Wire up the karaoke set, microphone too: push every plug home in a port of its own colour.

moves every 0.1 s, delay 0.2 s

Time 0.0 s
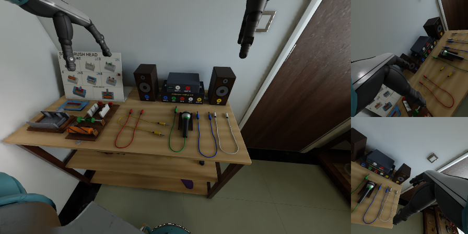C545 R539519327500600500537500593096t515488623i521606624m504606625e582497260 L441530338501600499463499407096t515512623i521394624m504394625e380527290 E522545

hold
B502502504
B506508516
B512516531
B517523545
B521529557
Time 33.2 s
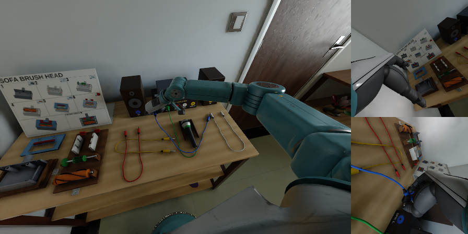C547 R469611359488589544404500473003t518533607i519558607m506545563e565560326 L380530270501600500539500408096t515512623i521394624m504394625e370534201 E477547

R467528501i500495499
R478522504t499495503i498504504m500499506
R490513504t500500503i500499503m500498512
Rt500501502
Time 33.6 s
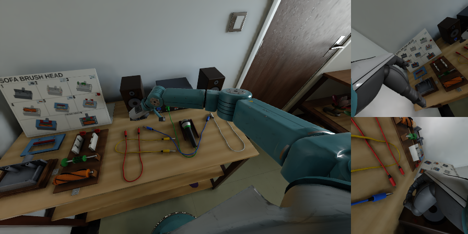C547 R450621358488590543404500473000t518540603i520551604m506545562e545565324 L380530269501600500539500408096t515512623i521394624m504394625e370534201 E477547

Rt500503501
Rt500504500i500499500
R501498499500498500500t500502500i500501500
R503493498500495500500t500496501i499506500
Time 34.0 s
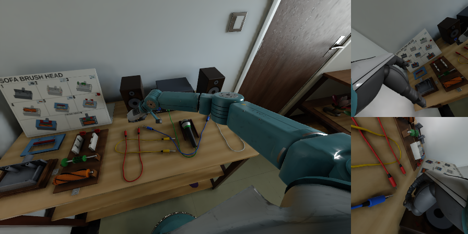C547 R448624359488589543404500473000t518540606i519552608m506543574e541567322 L380530269501600500539500408096t515512623i521394624m504394625e370534201 E477547

R507488497500489500500t500490500i499511500
R512484496501482500500t500487501i498512499
R516485494501477501500
R518488493501473501500t500496500i499504500
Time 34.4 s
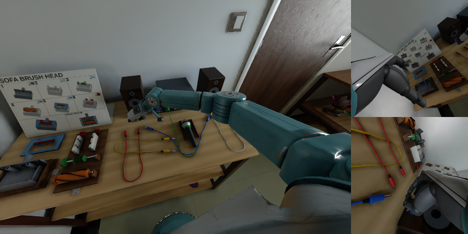C547 R449622358485589542406500465000t518537607i519558608m506543574e544566323 L380530269501600500539500408096t515512623i521394624m504394625e370534201 E477547

R518494493501471501500t500499499
R519500493501471500500
R518506493500472500500
R516508494500474501500
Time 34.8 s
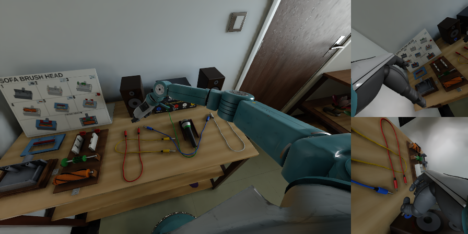C547 R456616356469588535426500433011t518528607i517566608m506543574e549566324 L380530269501600500539500408096t515512623i521394624m504394625e370534201 E477547

R512509495501479501500
R508507497501485500500
R505505498500492500500
R502502500500497500500
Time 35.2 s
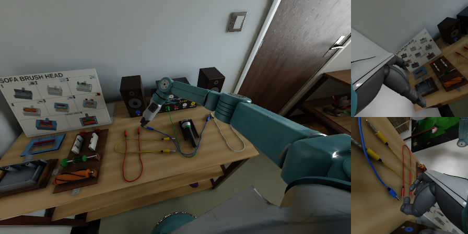C547 R462619352457588521455500411011t518528607i517566608m506543574e546568323 L380530269501600500539500408096t515512623i521394624m504394625e370534201 E477547

hold
hold
hold
hold
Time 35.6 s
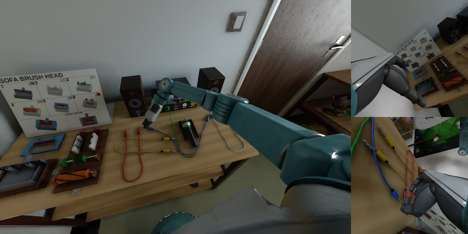C547 R463621352455588518462500407011t518528607i517566608m506543574e544568323 L380530269501600500539500408096t515512623i521394624m504394625e370534201 E477547

hold
R499500500
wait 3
R501508500500499500500
R501517500500498499500
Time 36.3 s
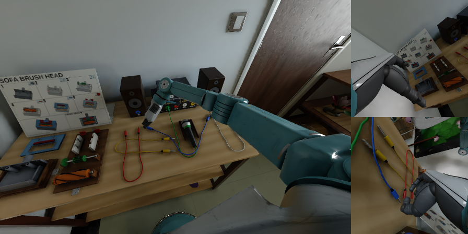C547 R463621352455588518462500407011t518528607i517566608m506543574e544568323 L380530269501600500539500408096t515512623i521394624m504394625e370534201 E477547

R501524500500498499500
R501526501500498500500
R501522501
R500515500
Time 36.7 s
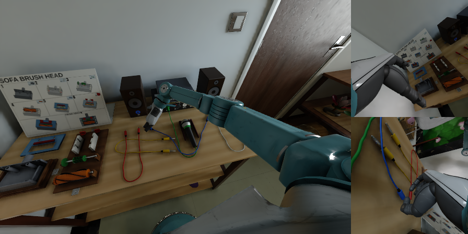C547 R464628352455588517465500406011t518528607i517566608m506543574e541570321 L380530269501600500539500408096t515512623i521394624m504394625e370534201 E477547

hold
R500502500
hold
Rt500503500i500497500
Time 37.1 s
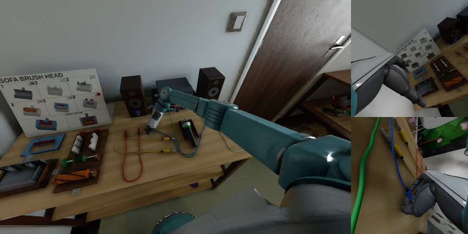C547 R464634352455588516465500406011t518528607i517566608m506543574e537572319 L380530269501600500539500408096t515512623i521394624m504394625e370534201 E477547

Rt500505500i501495500
Ri501495500
Ri501495500
Ri500495500
Rt500501500i500497500
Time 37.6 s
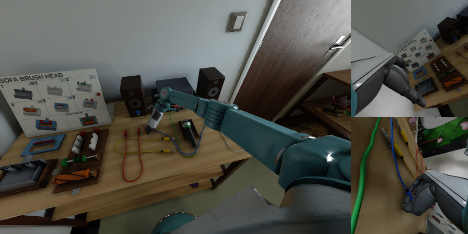C547 R464634352455588517465500406005t518532607i518561608m506543574e537572319 L380530269501600500539500408096t515512623i521394624m504394625e370534201 E477547

Rt500500499i500498499
Rt500505496i501495496m500500497
R500500500t501509495i502491494
Rt501509495m500500497
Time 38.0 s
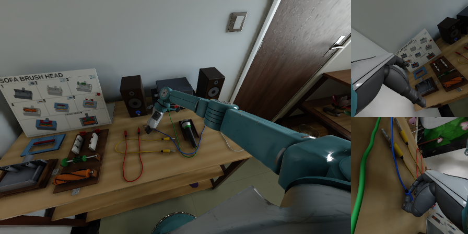C547 R464634352455588517465500406004t518532607i518559608m506543574e537572319 L380530269501600500539500408096t515512623i521394624m504394625e370534201 E477547

Rt501511495i502488494m500500497
Rm500500497
Rm500500497
Rm500500497
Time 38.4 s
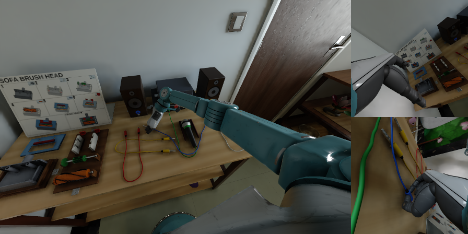C547 R464634352455588517465500406003t518533606i518559608m507543570e537572319 L380530269501600500539500408096t515512623i521394624m504394625e370534201 E477547

hold
R500499500m500500497
R500497500
R500493500
R498488500500503499500m500501498e510494505
